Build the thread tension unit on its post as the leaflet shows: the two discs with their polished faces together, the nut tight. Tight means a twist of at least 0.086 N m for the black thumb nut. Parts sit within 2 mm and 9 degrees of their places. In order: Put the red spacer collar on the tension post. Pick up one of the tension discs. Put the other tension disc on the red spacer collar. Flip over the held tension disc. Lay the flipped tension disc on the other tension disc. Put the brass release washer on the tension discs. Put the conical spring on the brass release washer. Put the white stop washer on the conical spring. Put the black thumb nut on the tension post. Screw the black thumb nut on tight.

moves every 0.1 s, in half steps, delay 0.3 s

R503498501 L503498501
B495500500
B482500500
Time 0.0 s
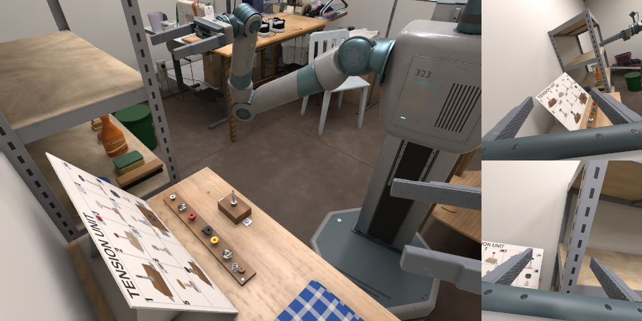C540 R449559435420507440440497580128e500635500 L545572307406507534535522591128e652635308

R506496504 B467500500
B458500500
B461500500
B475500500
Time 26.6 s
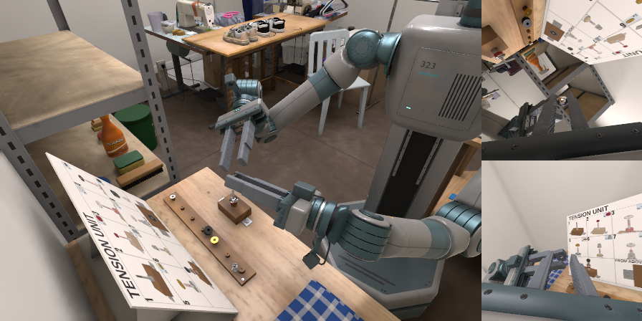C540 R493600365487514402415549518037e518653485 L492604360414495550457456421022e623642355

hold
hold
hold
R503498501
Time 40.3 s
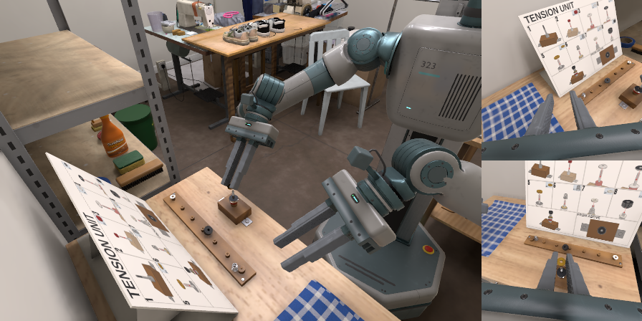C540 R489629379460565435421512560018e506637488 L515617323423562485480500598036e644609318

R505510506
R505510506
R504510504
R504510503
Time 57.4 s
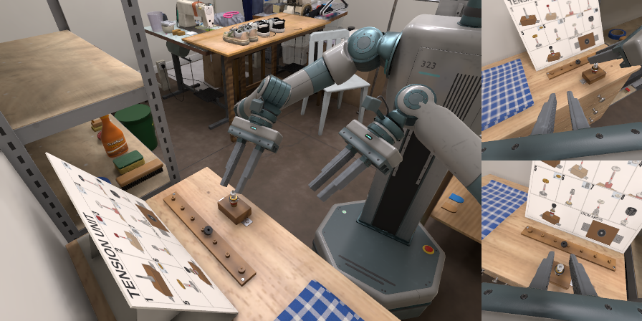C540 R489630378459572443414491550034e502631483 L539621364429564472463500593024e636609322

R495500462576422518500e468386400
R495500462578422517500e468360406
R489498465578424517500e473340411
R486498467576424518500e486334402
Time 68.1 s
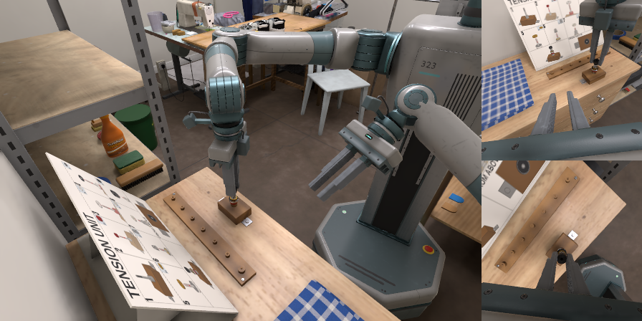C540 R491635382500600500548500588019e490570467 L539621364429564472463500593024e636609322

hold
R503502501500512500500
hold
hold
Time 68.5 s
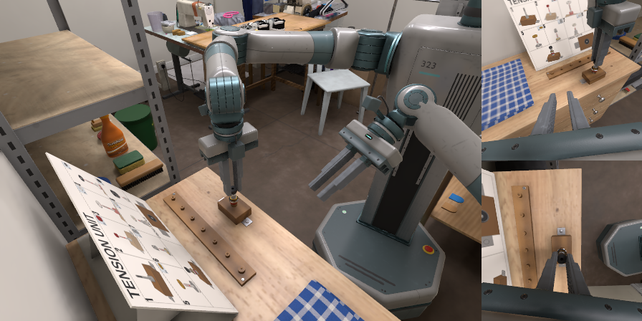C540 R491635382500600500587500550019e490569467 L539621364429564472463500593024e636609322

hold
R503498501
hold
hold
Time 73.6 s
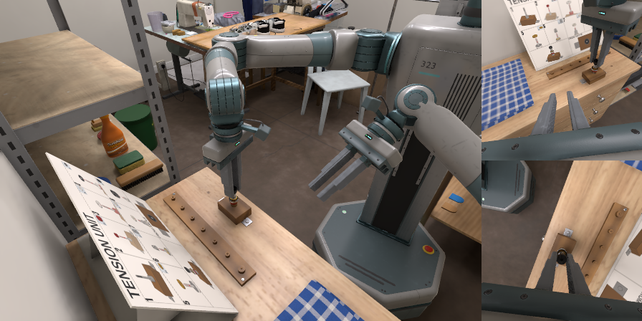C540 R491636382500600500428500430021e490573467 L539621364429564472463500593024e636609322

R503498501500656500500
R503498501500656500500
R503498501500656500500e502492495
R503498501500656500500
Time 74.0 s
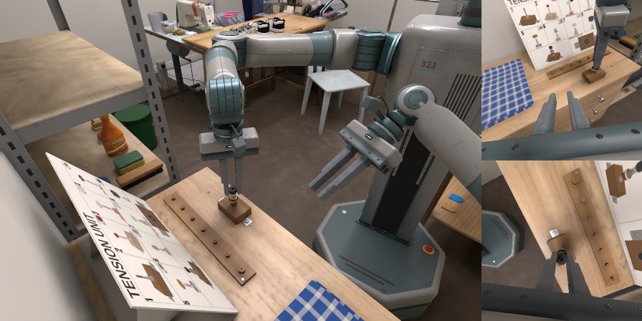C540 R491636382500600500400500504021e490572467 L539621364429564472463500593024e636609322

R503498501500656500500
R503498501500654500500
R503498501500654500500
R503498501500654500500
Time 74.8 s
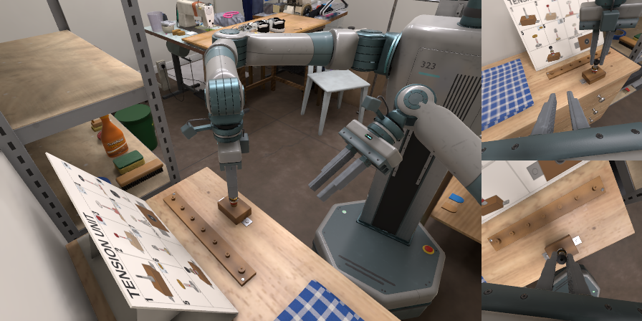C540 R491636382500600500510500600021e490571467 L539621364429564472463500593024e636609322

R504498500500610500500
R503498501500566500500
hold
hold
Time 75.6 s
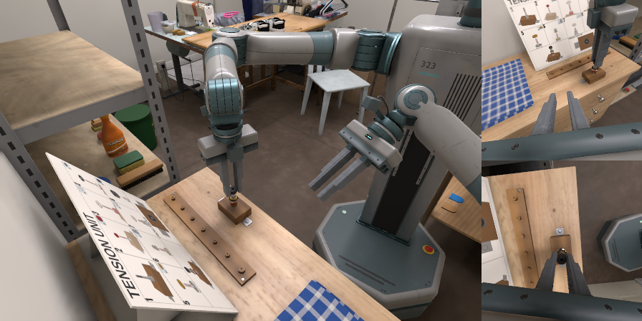C540 R491636382500600500589500546021e490570467 L539621364429564472463500593024e636609322

R504498500500370500500
R503498501498354501500
R503498501498348501500
R503498501498346501500
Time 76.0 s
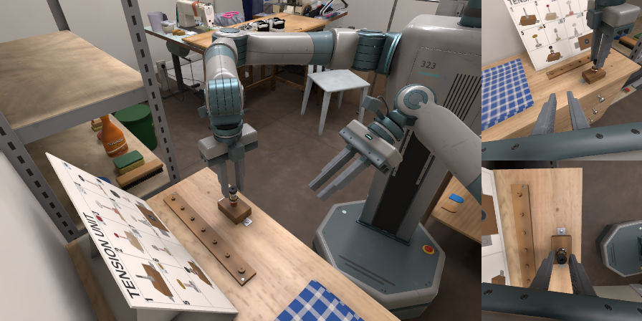C540 R491636382500600500580500560032e490570467 L539621364429564472463500593024e636609322

R503496501500344500500e500506496
R503498501500344500500
R503498501500344500500
R503498501500344500500
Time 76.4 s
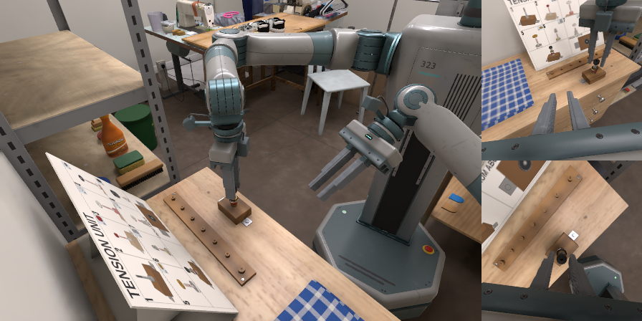C540 R491636382500600500516500599032e490571467 L539621364429564472463500593024e636609322

R502498499500344500500e501502497
R502496499498344501500
R503496501498344501500
R503496501498344501500
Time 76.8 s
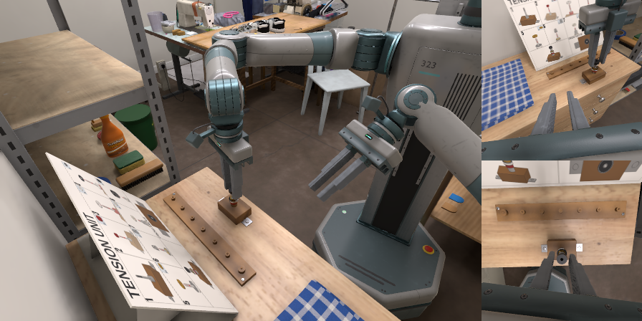C540 R491636382500600500439500579032e490572467 L539621364429564472463500593024e636609322

R503498501500346500500
R503498501500346500500
R503498501500346500500e501500493
R503498501500344500500
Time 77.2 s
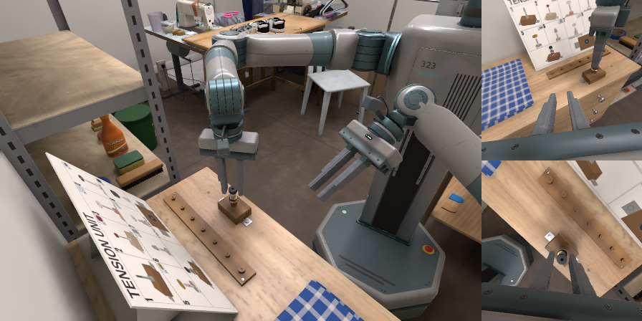C540 R491636382500600500400500499032e490573467 L539621364429564472463500593024e636609322

R503498501500344500500
R503496501500344500500
R503496501500344500500
R503498501500344500500
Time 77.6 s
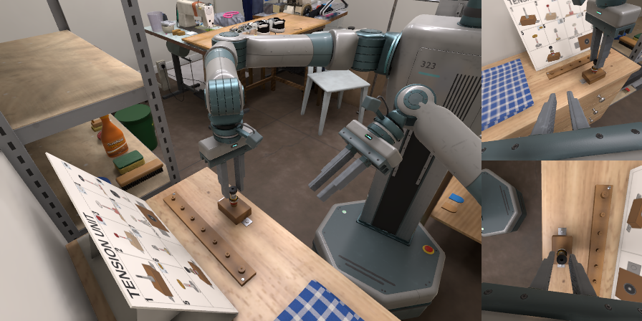C540 R491636382500600500432500427032e490573467 L539621364429564472463500593024e636609322

R503498501500344500500e501502493
R503498501500344500500
R503496501498344501500
R504498500500352500500
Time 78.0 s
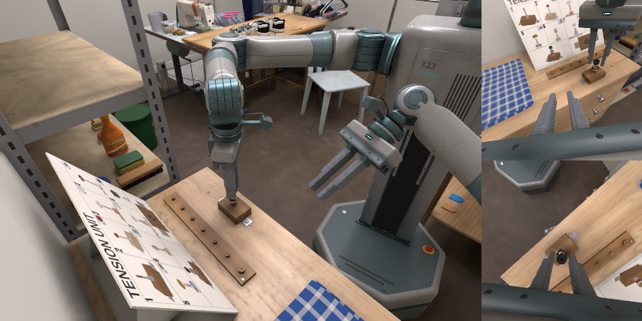C540 R491636382500600500507500400032e490574467 L539621364429564472463500593024e636609322

R503498501500390500500
hold
hold
hold
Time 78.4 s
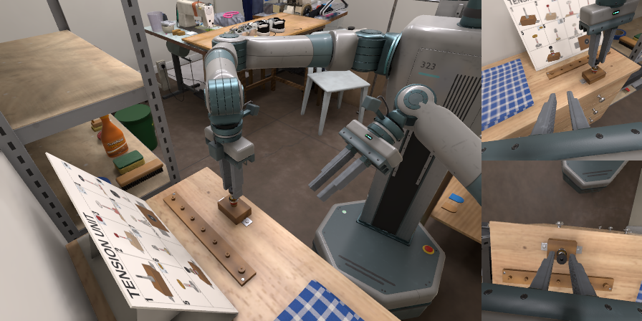C540 R491636382500600500570500429032e490574467 L539621364429564472463500593024e636609322

hold
hold
R503498501499544503480
R503498501501590502500e501492497
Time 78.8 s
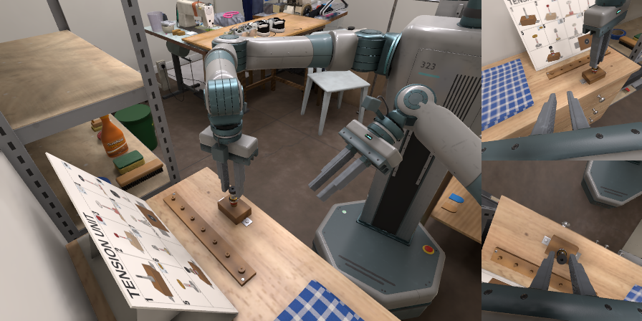C540 R491636382501600500587500451032e490575467 L539621364429564472463500593024e636609322

R503498501500630500500
R503498501500646500500
R503498501500652500500
R503498501500654500500
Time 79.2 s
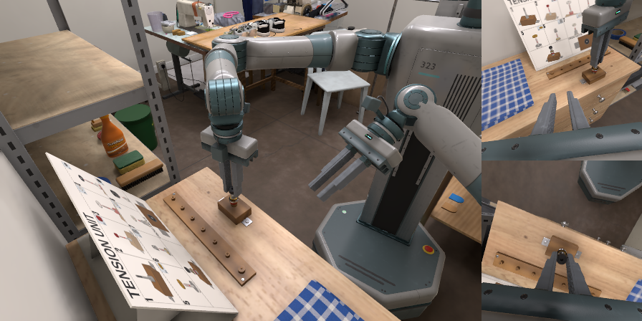C540 R491636382500600500573500432021e490574467 L539621364429564472463500593024e636609322

R503498501500656500500
R503498501500656500500e501496493
R503498501500656500500
R503498501500656500500
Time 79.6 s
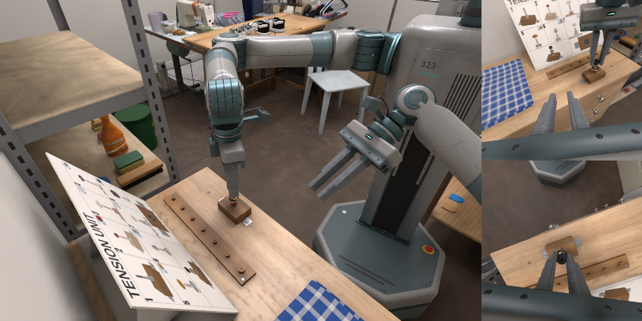C540 R491636382500600500503500400021e490574467 L539621364429564472463500593024e636609322

R503498501500656500500
R503498501500656500500
R503498501500656500500e501496493
R503498501501656502500
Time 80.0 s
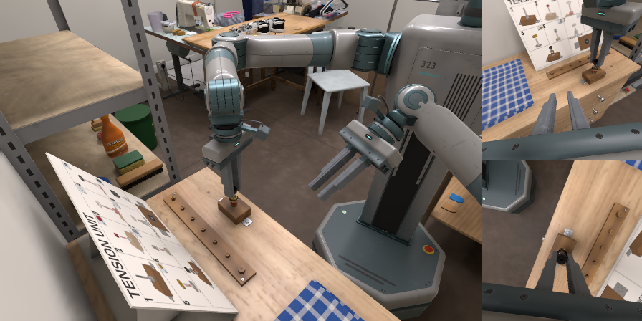C540 R491636382500600500436500423021e490573467 L539621364429564472463500593024e636609322

R503498501501656502500
R503498501500656500500
R503498501500656500500e501494497
R503498501500656500500
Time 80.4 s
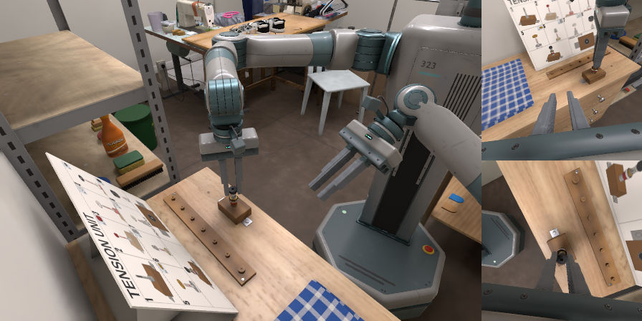C540 R491636382500600500400500504021e490572467 L539621364429564472463500593024e636609322

R503498501500656500500
R503498501500656500500
R503498501500656500500
R503498501500656500500e501494497
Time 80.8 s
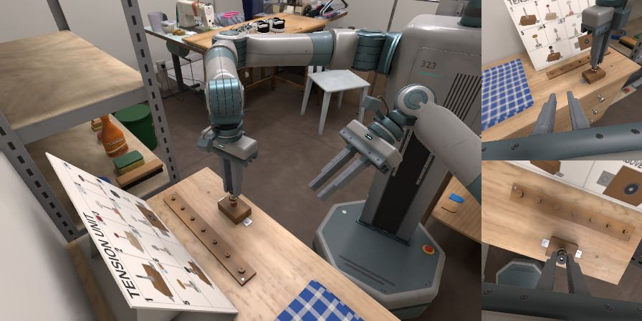C540 R491636382500600500427500569021e490572467 L539621364429564472463500593024e636609322

R503498501500656500500
R503498501500656500500
R503498501500656500500
R503498501500648500500
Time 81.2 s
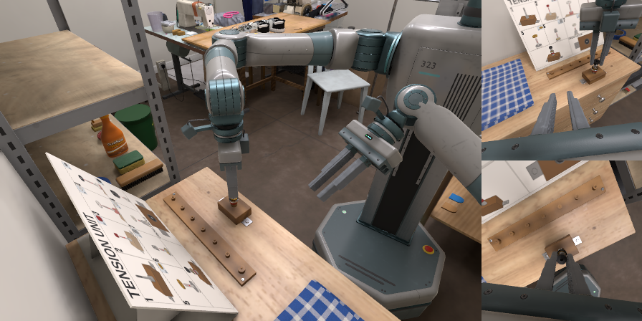C540 R491636382500600500511500599021e490571467 L539621364429564472463500593024e636609322

R503498501500610500500
R503498501500566500500
hold
hold
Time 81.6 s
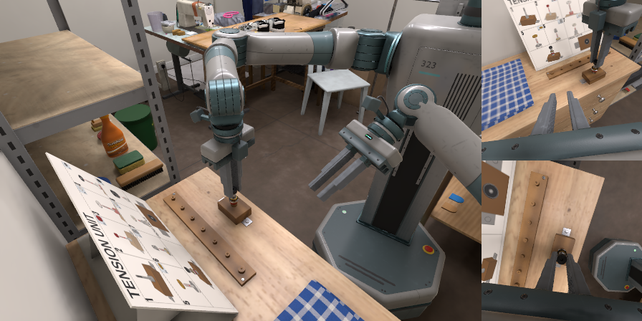C540 R491636382500600500573500569021e490570467 L539621364429564472463500593024e636609322

hold
hold
R503498501500454500511e501496497
R503498501500408500500
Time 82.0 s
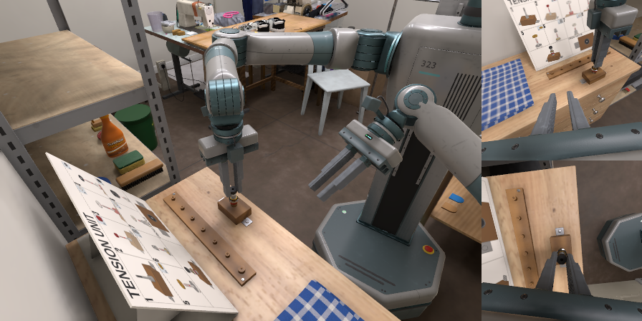C540 R491636382500600500589500545021e490571467 L539621364429564472463500593024e636609322

R503498501500370500500
R504496500500354500500
R504498500500348500500
R504498500500346500500
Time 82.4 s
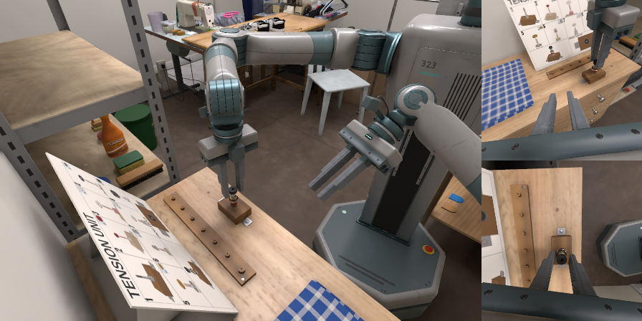C540 R491636382500600500581500559032e490570467 L539621364429564472463500593024e636609322

R503498501500344500500e501502493
R503498501500344500500
R503496501498344501500
R503498501498344501500
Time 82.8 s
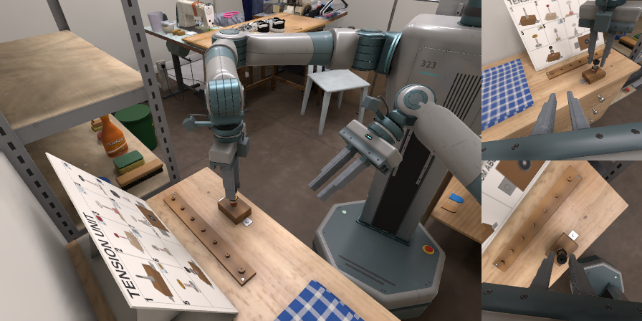C540 R491636382500600500506500600032e490572467 L539621364429564472463500593024e636609322

R503498501500344500500
R503498501500344500500
R502496499500344500500e501502493
R503498501500344500500
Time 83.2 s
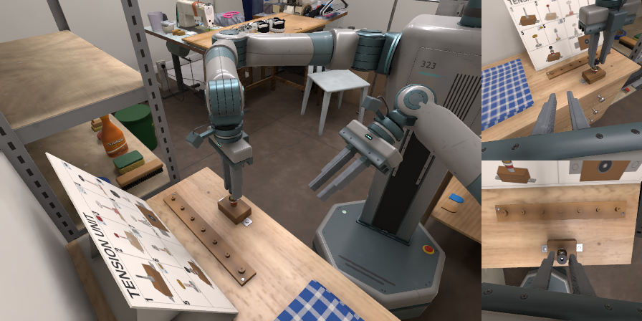C540 R491636382500600500439500579032e490572467 L539621364429564472463500593024e636609322

R503496501500344500500
R503498501500344500500
R503498501500344500500
R503498501500344500500e500506496
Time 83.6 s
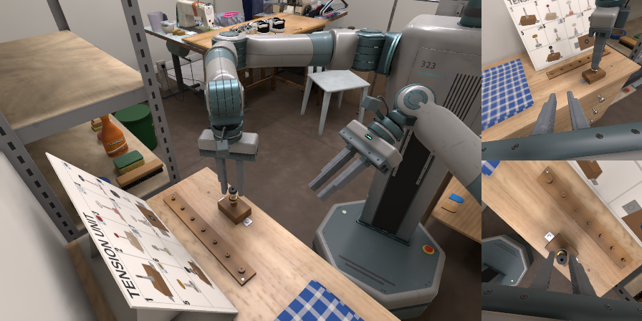C540 R491636382500600500400500499032e490573467 L539621364429564472463500593024e636609322

R503498501500344500500
R503496501500346500500
R503498501500346500500e501502493
R503498501500344500500
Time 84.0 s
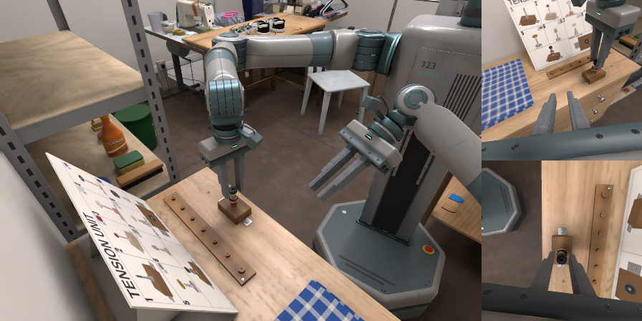C540 R491636382500600500432500427032e490573467 L539621364429564472463500593024e636609322

R503496501500344500500
R503496501500344500500
R503496501500344500500
R503498501500352500500e500504496
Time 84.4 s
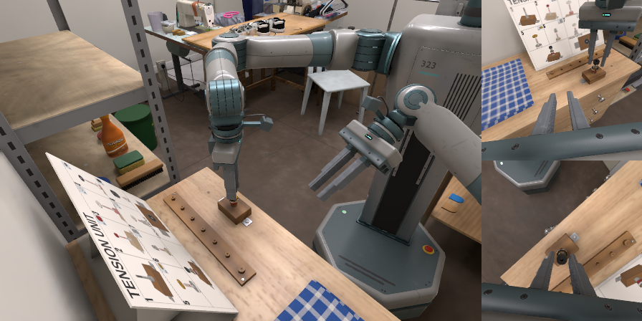C540 R491637382500600500496500400032e490574467 L539621364429564472463500593024e636609322

R502498499500390500500
R503498501500434500500
hold
hold
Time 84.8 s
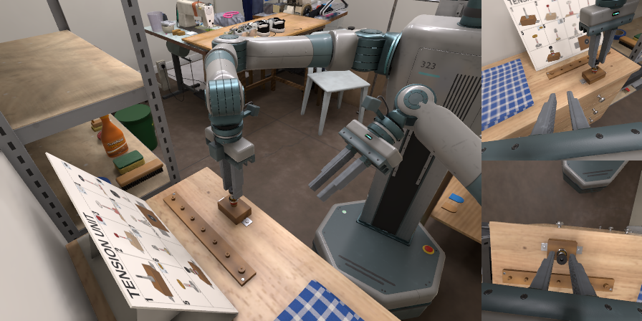C540 R491636382500600500576500435032e490574467 L539621364429564472463500593024e636609322

hold
hold
R503498501500546500480
R503498501500592500500
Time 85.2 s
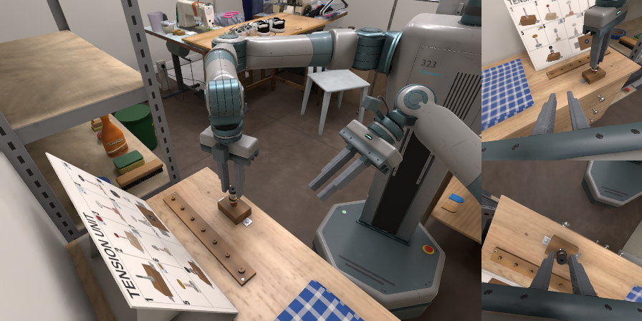C540 R491636382500600500588500452032e490574467 L539621364429564472463500593024e636609322

R503498501500630500500e501496497
R503498501501646502500
R503498501501652502500
R503498501500656500500
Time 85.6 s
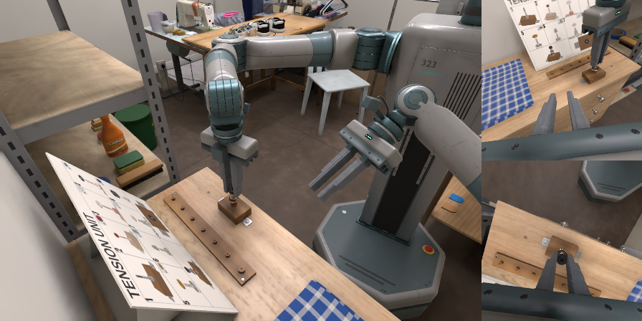C540 R491636382500600500573500432020e490574467 L539621364429564472463500593024e636609322

R503498501500656500500
R503498501500656500500e501498493
R503498501500656500500
R503498501500656500500
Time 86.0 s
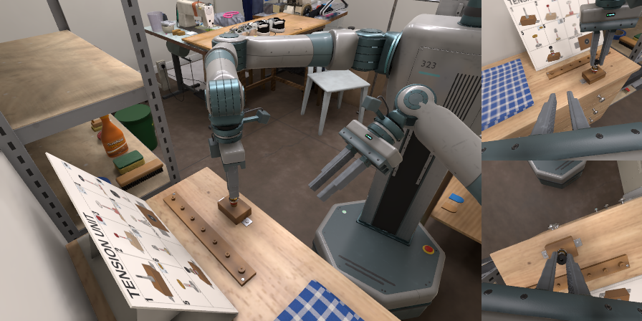C540 R491636382500600500502500400020e490574467 L539621364429564472463500593024e636609322

R503498501500656500500e501494497
R503498501500656500500
R503498501500656500500
R503498501500656500500
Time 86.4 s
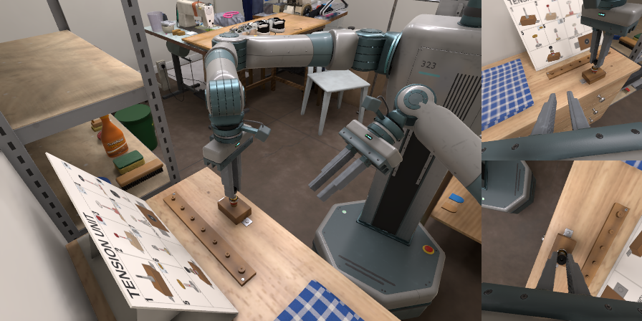C540 R491637382500600500429500430020e490573467 L539621364429564472463500593024e636609322

R503498501500656500500
R503498501500656500500e501494497
R503498501500656500500
R503498501500656500500
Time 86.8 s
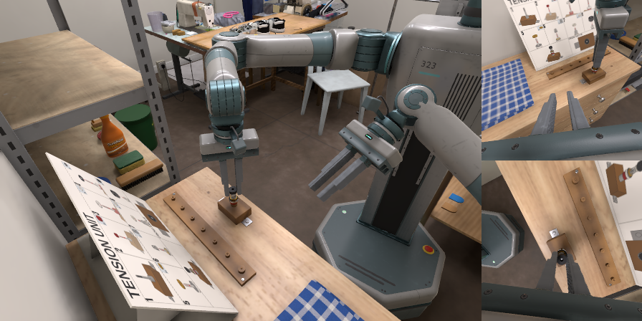C540 R491637381500600500400500494020e490573467 L539621364429564472463500593024e636609322

R503498501500656500500
R503498501500656500500
R503498501500656500500e502494495
R504498500500656500500
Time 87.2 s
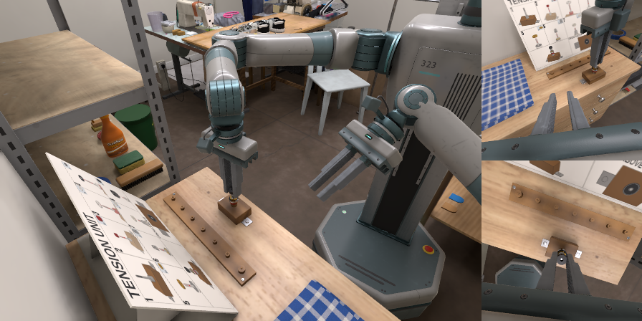C540 R491637382500600500435500576020e490572467 L539621364429564472463500593024e636609322

R504498500500656500500
R504498500500656500500
R504498500500654500500
R504498500500648500500e501494497
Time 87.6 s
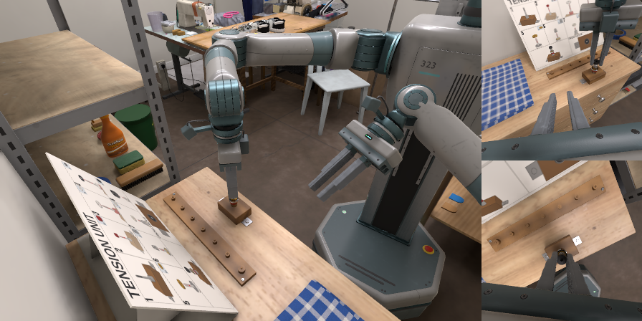C540 R491637382500600500501500600020e490571467 L539621364429564472463500593024e636609322

R504498500500610500500
R504498500500566500500
hold
hold
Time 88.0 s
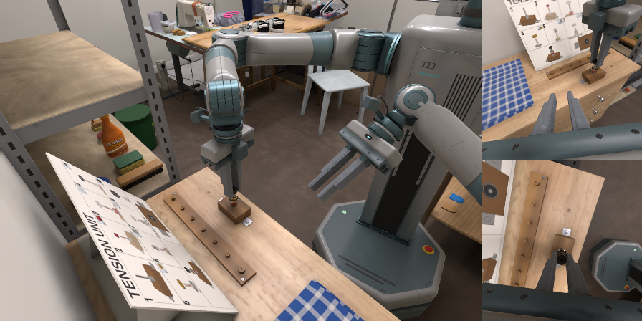C540 R491637382500600500573500569020e490571467 L539621364429564472463500593024e636609322

hold
hold
R504498500500454500512
R504498500500408500500
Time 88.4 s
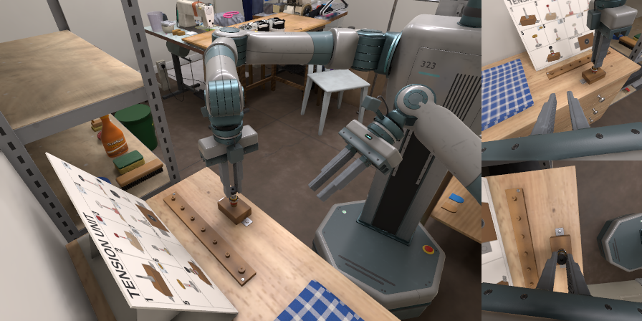C540 R491637382500600500589500545020e490570467 L539621364429564472463500593024e636609322

R503498501498370501500
R501498502498354501500
R501498502498348501500e500504496
R503498501500346500500
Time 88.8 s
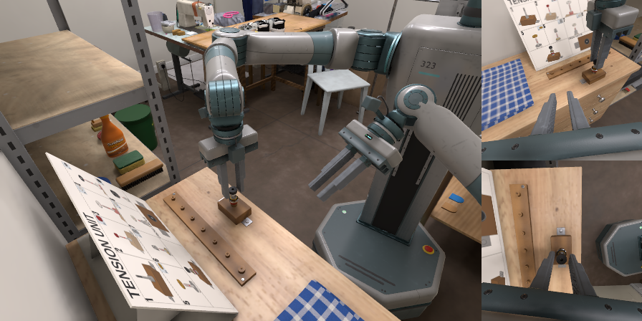C540 R491637382500600500575500566032e490571467 L539621364429564472463500593024e636609322

R503498501500344500500
R503496501500344500500
R503496501500344500500
R503498501500344500500
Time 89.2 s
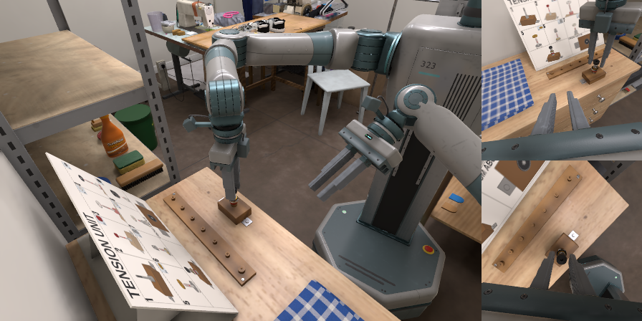C540 R491637382500600500506500600032e490571467 L539621364429564472463500593024e636609322

R503498501498346501500e500502496
R502498499498346501500
R503496501498344501500
R503496501500344500500
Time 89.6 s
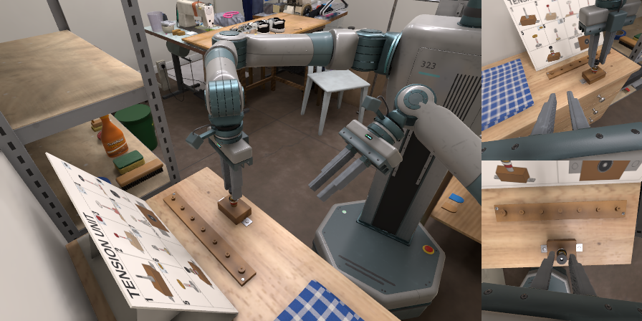C540 R491637382500600500439500579032e490572467 L539621364429564472463500593024e636609322

R503498501500344500500
R503498501500344500500
R503498501500344500500e501500493
R503498501500344500500
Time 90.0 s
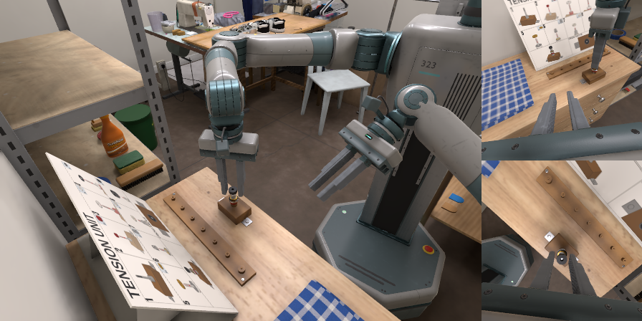C540 R491637382500600500401500510032e490572467 L539621364429564472463500593024e636609322

R503496501500346500500
R504496500500346500500
R503498501500346500500
R503498501500344500500
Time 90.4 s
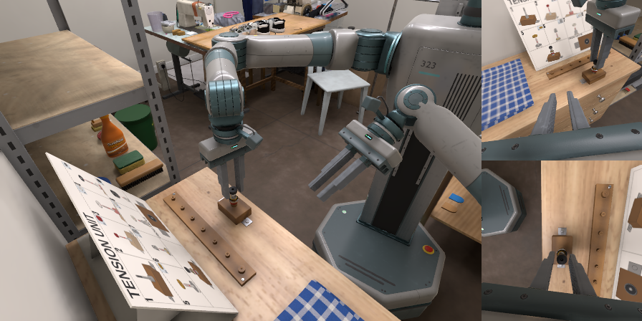C540 R491637382500600500425500434032e490573467 L539621364429564472463500593024e636609322

R503498501500344500500e501504493
R503496501500344500500
R503496501500344500500
R503496501500352500500
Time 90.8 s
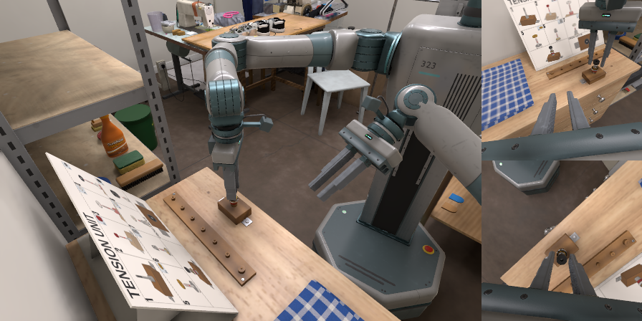C540 R491637382500600500496500400032e490574467 L539621364429564472463500593024e636609322

R503498501500390500500
R502498499498434501500
hold
hold
